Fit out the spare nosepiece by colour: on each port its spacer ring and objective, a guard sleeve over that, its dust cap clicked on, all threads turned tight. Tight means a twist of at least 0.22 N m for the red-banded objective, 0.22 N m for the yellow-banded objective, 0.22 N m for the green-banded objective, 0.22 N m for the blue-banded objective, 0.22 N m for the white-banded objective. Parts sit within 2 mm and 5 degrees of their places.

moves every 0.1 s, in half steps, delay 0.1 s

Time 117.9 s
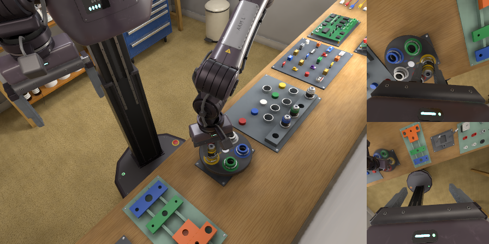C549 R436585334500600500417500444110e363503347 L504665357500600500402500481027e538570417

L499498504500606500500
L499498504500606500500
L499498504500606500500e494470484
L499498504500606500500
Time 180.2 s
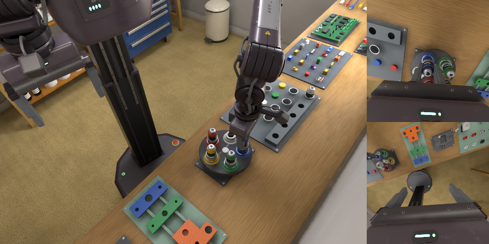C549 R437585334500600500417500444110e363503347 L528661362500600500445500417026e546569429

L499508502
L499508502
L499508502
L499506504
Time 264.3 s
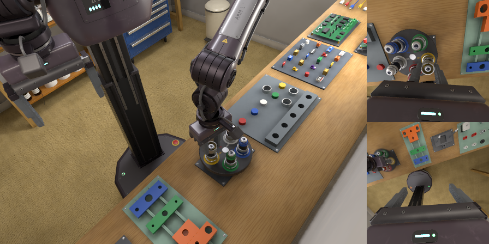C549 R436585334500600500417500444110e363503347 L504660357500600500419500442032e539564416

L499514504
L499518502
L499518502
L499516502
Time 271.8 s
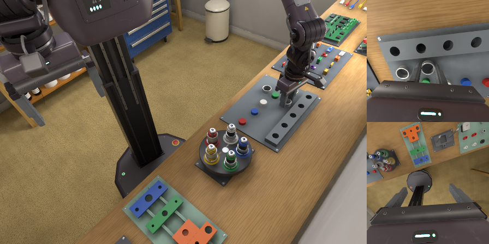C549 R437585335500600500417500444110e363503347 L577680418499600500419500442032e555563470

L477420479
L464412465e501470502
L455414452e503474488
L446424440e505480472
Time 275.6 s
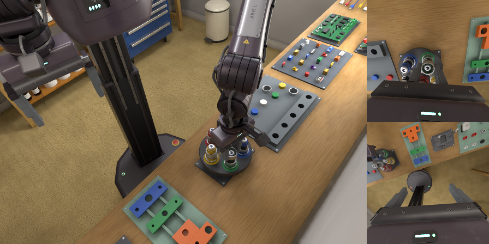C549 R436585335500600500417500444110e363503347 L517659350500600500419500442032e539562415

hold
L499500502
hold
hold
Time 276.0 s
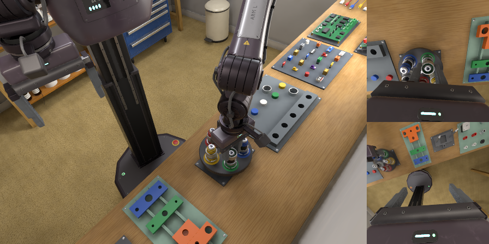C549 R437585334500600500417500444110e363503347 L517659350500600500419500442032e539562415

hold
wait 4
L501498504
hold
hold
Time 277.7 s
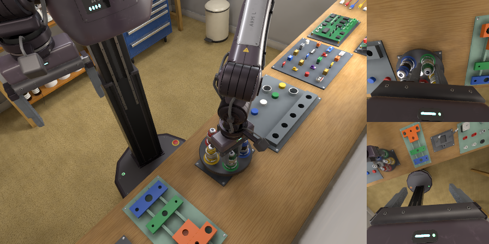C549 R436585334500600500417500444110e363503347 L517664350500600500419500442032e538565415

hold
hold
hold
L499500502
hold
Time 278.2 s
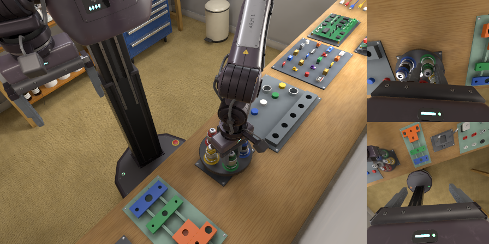C549 R436585335500600500417500444110e363503347 L517665350500600500419500442032e538565415

hold
hold
L499498502
hold
hold
hold
L499498502500500500512
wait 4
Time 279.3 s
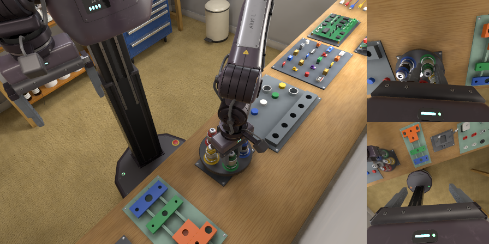C549 R436585334500600500417500444110e363503347 L517665350500600500419500442039e538565415

hold
L499496504
L501488504
L501476504
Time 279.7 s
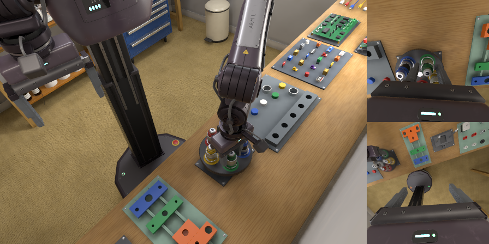C549 R436585334500600500417500444110e363503347 L517664350500600500419500442044e538565415

L501456504
L502442507
L506454516
L514474533
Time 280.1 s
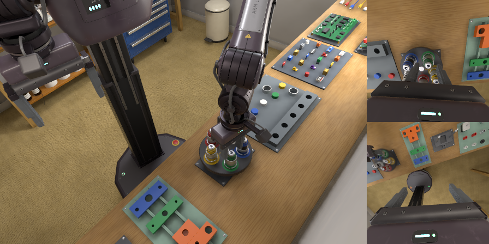C549 R436585334500600500417500444110e363503347 L518655351500600500419500442044e540561417

L526488555
L540496575
L547500587e540490575
L549500594e537488585
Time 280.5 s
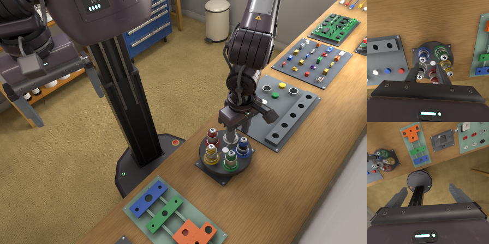C549 R436585334500600500417500444110e363503347 L525652364500600500419500442044e547559427

L548500596e530492587
L548500596
L549498594
L547500594
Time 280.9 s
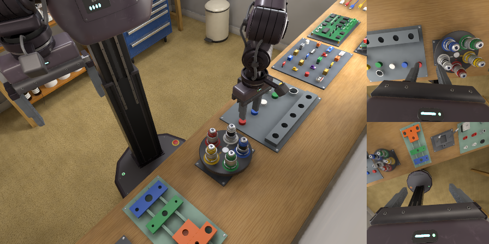C549 R437585335500600500417500444110e363503347 L536653385500600499419499442044e555557449

L549500594
L548498596
L546498596
L547500594
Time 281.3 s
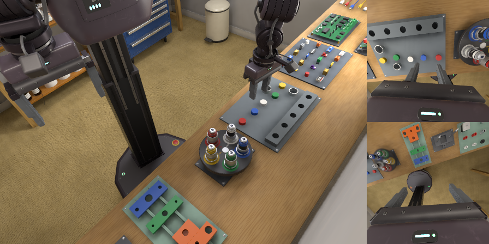C549 R437585335500600500417500444110e363503346 L547652406500600499419499442044e555555472

L546500591
L545500587
L539504577
L532514565
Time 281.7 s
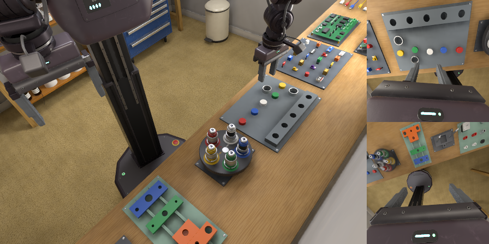C549 R437585335500600500417500444110e363503346 L558653426499600500419499442044e550553491

L526536551
L519556538
L510566524
L503568513
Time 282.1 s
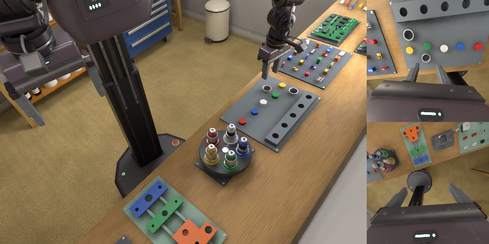C549 R437585335500600500417500444110e363503346 L563663437499600500419499442044e547553498

L500556506
L498540501
L498522499
L498508501
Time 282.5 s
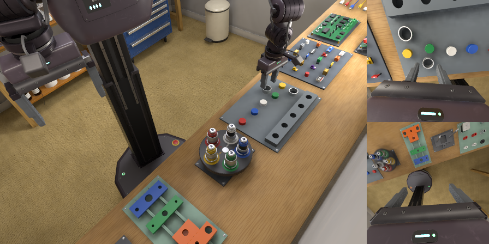C549 R437585335500600500417500444110e363503346 L564674438499600500419499442044e549556493

hold
L496500501
hold
hold
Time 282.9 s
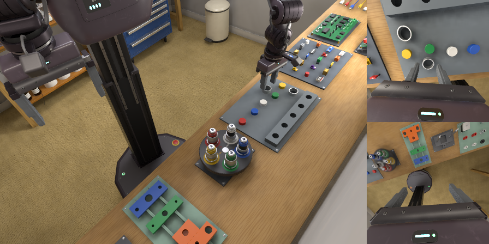C549 R437585335500600500417500444110e363503346 L564675438500600500419500442044e549557492

hold
hold
L496496499
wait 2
L498502501
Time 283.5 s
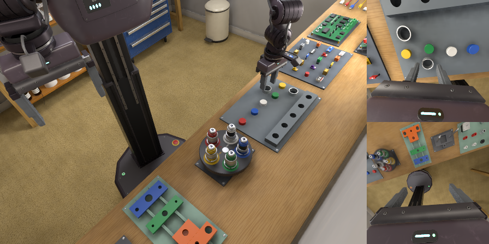C549 R437585335500600500417500444110e363503346 L564675437500600500419500442044e549557492

L498516501e510502480
L498532501
L501528498
L496520501
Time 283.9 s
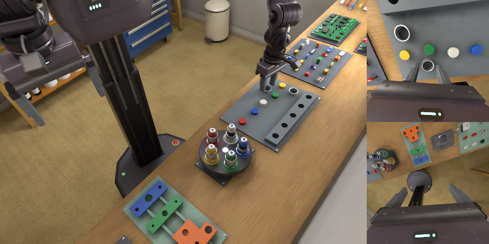C549 R437585335500600500417500444110e363503347 L564679437500600500419500442044e551557490

L496508499
hold
hold
L498498501500500500460
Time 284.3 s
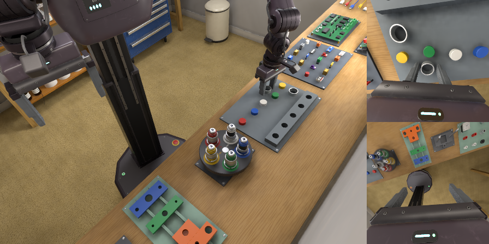C549 R437585335500600500417500444110e363503347 L564682437500600500419500442044e551558488

L498498501500500500460
L498498501500500500460
hold
hold
L498498501501500498467
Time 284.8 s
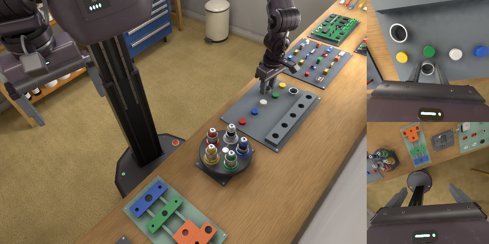C549 R437585335500600500417500444110e363503347 L564682437499600500419499442033e551558488

hold
hold
hold
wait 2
L498488499
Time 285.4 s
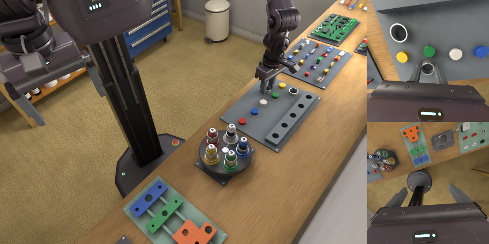C549 R437585335500600500417500444110e363503347 L564682437500600500419500442032e551558488

L497472497
L491444487
L485418473
L477412456
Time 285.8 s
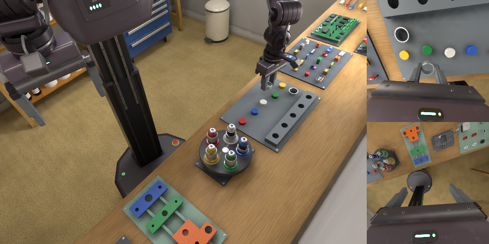C549 R437585335500600500417500444110e363503347 L563673435500600500419500442032e550556491

L470416442
L464424428
L460436420
L457458414
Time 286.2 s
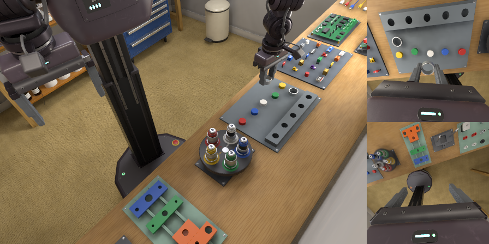C549 R437585335500600500417500445110e363503346 L556655421500600500419500442032e551554489

L453476406e525498409
L452488404e520496398
L452494404
L452498404
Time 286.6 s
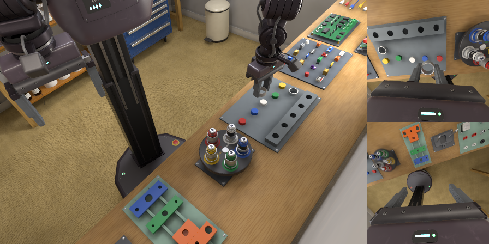C549 R437585335500600500417500444110e363503347 L546651400500600500419500442032e556554471

L452500404
L453498406
L456498411
L460498420e477504417
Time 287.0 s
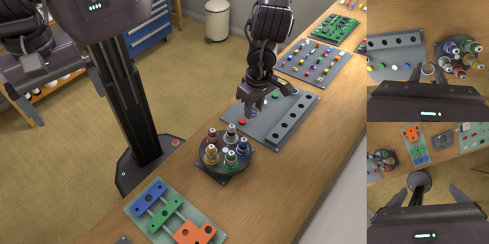C549 R437585334500600500417500444110e363503347 L536651379500600501419500442032e555556448

L465498432e475500425
L473498447
L480498461
L488500476
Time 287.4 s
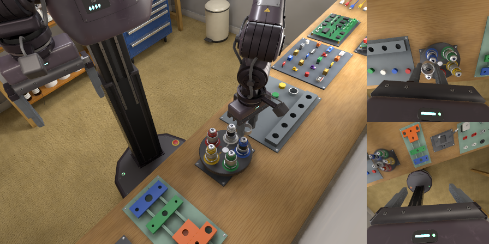C549 R436585334500600500417500444110e363503347 L529651364500600500419500442032e550557431

L493504488
L497518497
L498528501
L499524502
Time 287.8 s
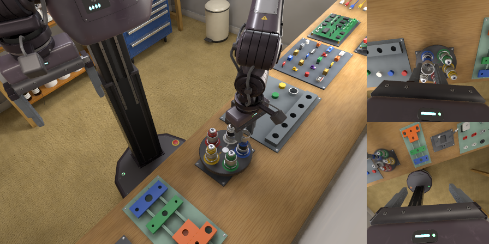C549 R436585335500600500417500444110e363503347 L528654361500600500419500442032e548558427

L499514502
L499506502
hold
hold
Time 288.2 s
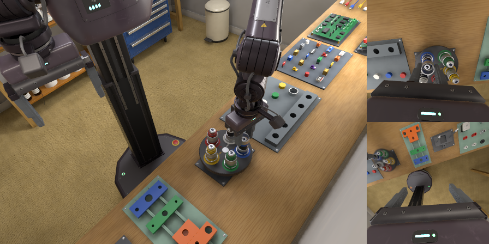C549 R436585334500600500417500444110e363503347 L528657361500600500419500442032e547560427

hold
hold
L501500502
L503500505
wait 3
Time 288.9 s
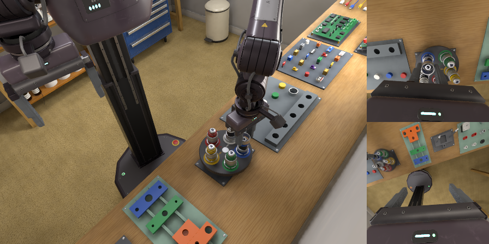C549 R437585334500600500417500444110e363503347 L528657361500600500419500442032e547560427

L498502501
L498504501
L499506502
L499506504
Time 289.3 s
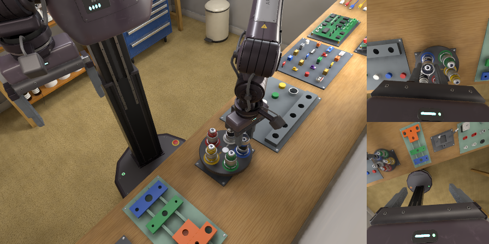C549 R436585334500600500417500444110e363503347 L528658361500600500419500442032e547560427

L499506504
hold
L499500502
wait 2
L499508504
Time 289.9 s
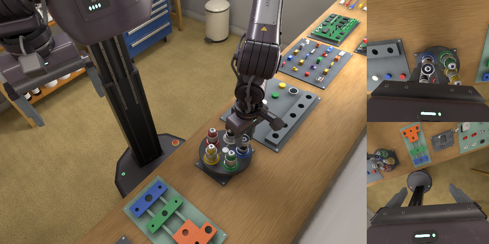C549 R436585335500600500417500444110e363503347 L528659361500600500419500442032e547561427

L499518504
L499520502
L499520502
L499516502
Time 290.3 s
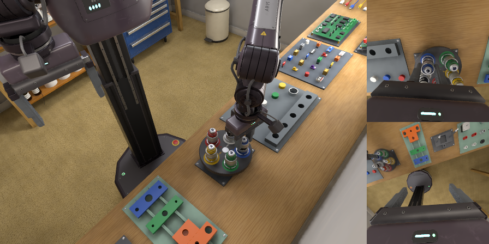C549 R437585334500600500417500444110e363503347 L528662361500600500419500442032e546563426

L499512502
hold
hold
hold
